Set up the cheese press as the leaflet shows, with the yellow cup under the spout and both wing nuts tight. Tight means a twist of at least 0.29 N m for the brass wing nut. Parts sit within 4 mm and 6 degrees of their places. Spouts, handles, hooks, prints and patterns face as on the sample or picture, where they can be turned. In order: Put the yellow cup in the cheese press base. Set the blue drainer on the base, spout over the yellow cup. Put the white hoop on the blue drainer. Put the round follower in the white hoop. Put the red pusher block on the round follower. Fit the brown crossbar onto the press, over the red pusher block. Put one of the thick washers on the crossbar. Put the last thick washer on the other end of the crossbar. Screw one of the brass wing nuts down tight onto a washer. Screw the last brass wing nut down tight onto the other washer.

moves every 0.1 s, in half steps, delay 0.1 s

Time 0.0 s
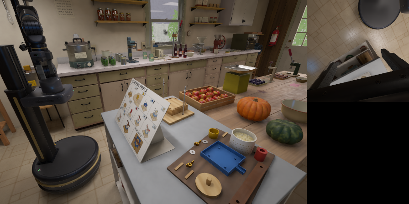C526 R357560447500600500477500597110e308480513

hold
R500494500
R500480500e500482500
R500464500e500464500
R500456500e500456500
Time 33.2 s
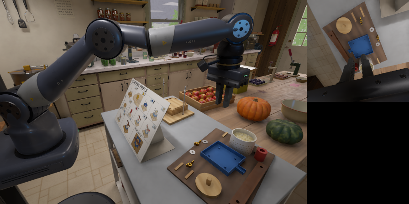C526 R560564362508600504449500586018e469510361

B510460517
B509466515
B507473512
B505479508
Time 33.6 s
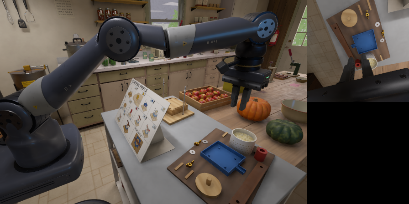C526 R570564357507600504445500584018e479510352

B504485506
B502492503
hold
hold
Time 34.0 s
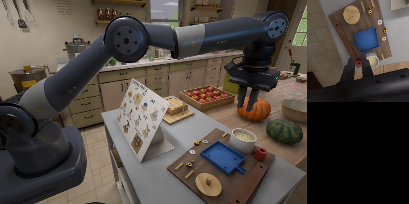C526 R573564356507600504444500583018e484510348

hold
hold
R500518500
R502540499
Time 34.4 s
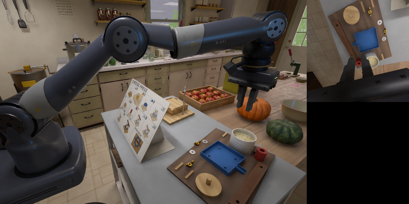C526 R573565356507600504444501583018e484510348

R506568499
R508586498
R511600499
R511602499
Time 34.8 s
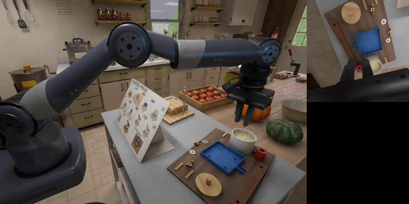C526 R575581356507600504444501583018e486513348

R511606499
R509604500
R511604499
R511604499500498500500
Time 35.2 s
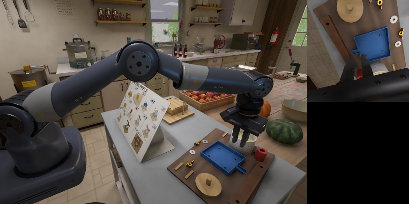C526 R577604356507600504444500583018e490523348

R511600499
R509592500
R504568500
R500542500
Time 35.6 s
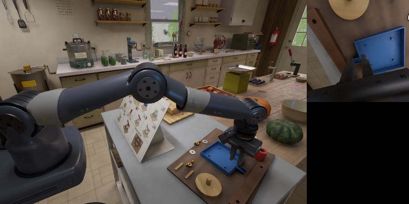C526 R579626356506600504443500582018e495537348

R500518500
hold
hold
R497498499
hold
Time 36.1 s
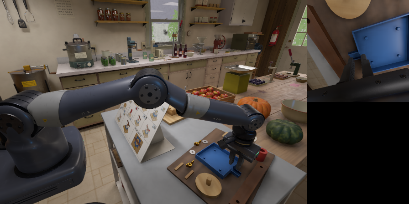C526 R580630356507600504443500582018e496542348

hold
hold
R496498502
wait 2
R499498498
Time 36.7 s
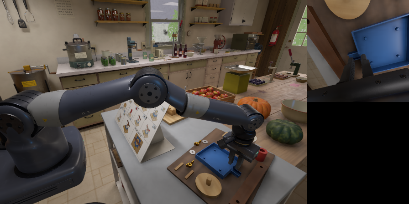C526 R579630356507600504443500582018e496541349

hold
R488494495
R473488488
R465488485
R468502488
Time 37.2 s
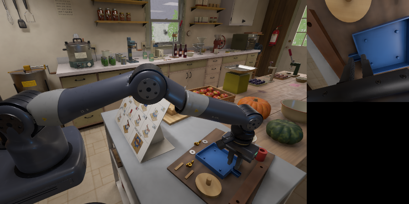C526 R577629355507600504443500582018e495536348

R479510491
hold
hold
hold
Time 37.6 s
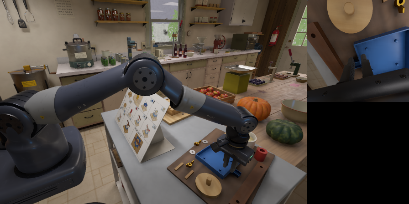C526 R573630353507600504443500582018e493531347

R500516500
R500534500
R497538499
R497528499501500497482
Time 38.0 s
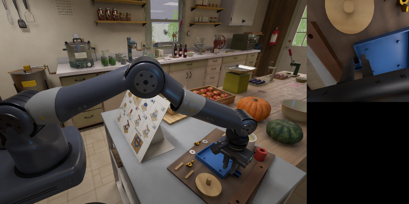C526 R573633353507600504443500582018e494534347

R497514499
hold
hold
R498496501
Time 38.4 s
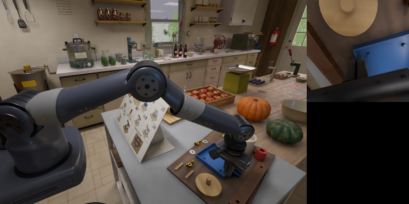C526 R573637353508600505443501582003e495536347

R496480502500502500500
R495460507500504500500
R487444530500514500500
R479436553500526500500
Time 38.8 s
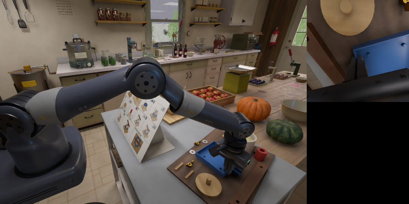C526 R572634353508600504444501583002e494533347

R471436573500534500500
R467442582501540502500
R464446585501540502500
R464446585502542499500
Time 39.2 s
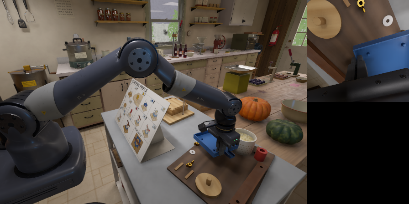C526 R567621367509600502466501594002e489520355

R464446585502542499500
R464446585503542501500
R465446583503540501500
R465446583500540500500
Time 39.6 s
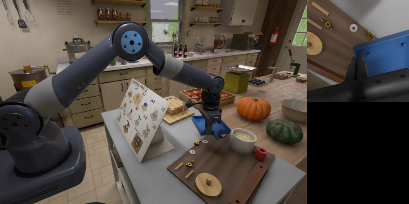C526 R559609386509600499497501600002e482511365

R464446585500542500500
R464446585502542499500
R466446584502542499500
R465446583503542501500
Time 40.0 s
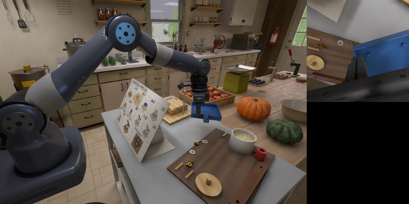C526 R552598405509600497528501596002e475506374

R466446584503540501500
R465446583502540499500
R465446583500542500500
R465446583500542500500
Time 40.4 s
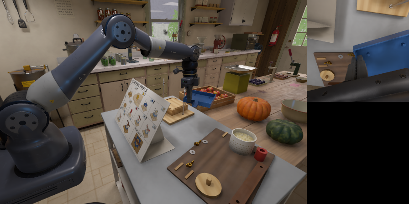C526 R544587423508600495556500583002e470506383

R466450580502538499500
R468454572502534499500
R478466551500526500500
R486478533500518500500
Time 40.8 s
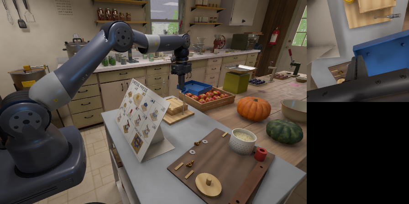C526 R537576441506600493578500563002e467511392

R492488515
R498494501502502499500
hold
hold
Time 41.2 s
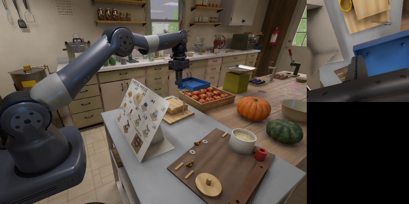C526 R535573446505600492583500556002e467514395

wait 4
R501498497
hold
hold
hold
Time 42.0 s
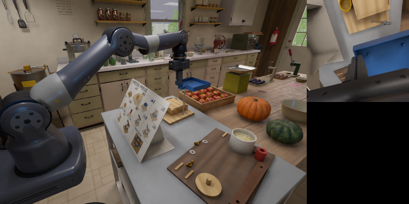C526 R536574446505600493583500556002e468514395

R498496496 B500504500
B500514501
B501528501
R497498504499500498500 B501542501
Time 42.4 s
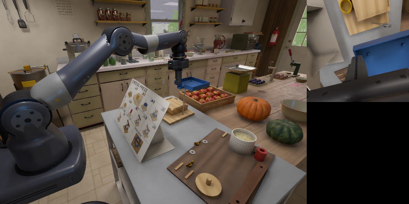C526 R534573448505600493582500557002e466514397

B501552502
B501558503
B501559502
B501555502
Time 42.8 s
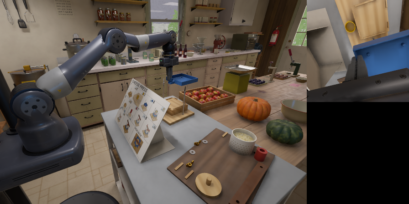C526 R523573470506600492582500557002e457514416

B501547502
B501535502
R501498493 B500522501
hold
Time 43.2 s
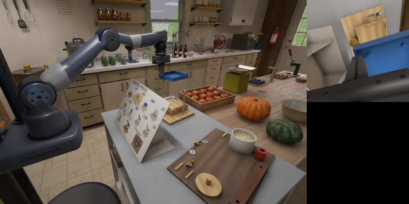C526 R513574488506600492582500558002e447514435

hold
hold
hold
hold
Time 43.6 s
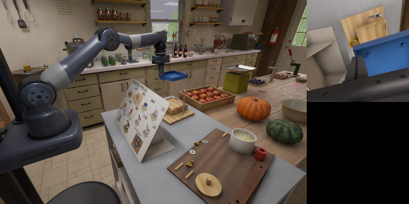C526 R513574488505600493582500557002e446514436

hold
hold
R499514498
R502534499
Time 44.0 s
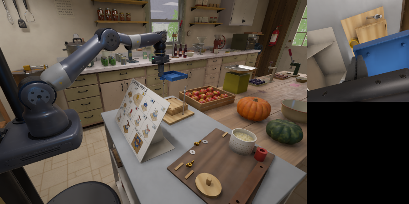C526 R513574488506600493582500558002e446514437

R503556501
R504572500
R505586502
R505590502
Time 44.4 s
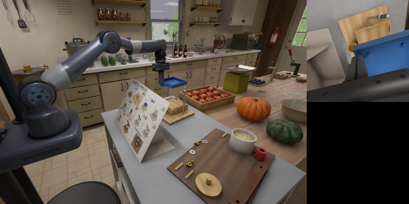C526 R514588489505600492582500558002e447516438

R505592502501500497500
R505590502
R505586502
R505572502
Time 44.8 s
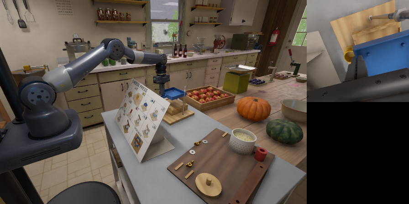C526 R515608490506600492582500558002e450524440

R503554501
R503534501
R500514500
R499502498
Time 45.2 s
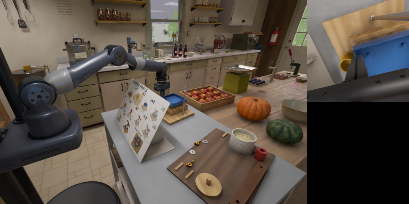C526 R516619490506600493582499558002e452532442

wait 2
R499498498
R499502498
R499506498499502498500
R499508498
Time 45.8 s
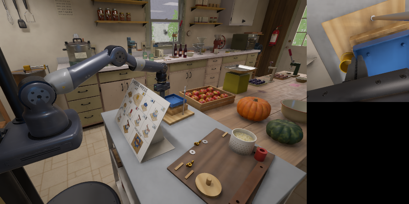C526 R516620490506600492582499557002e452533442

R496510497
R498508496
R499508498
R499508498
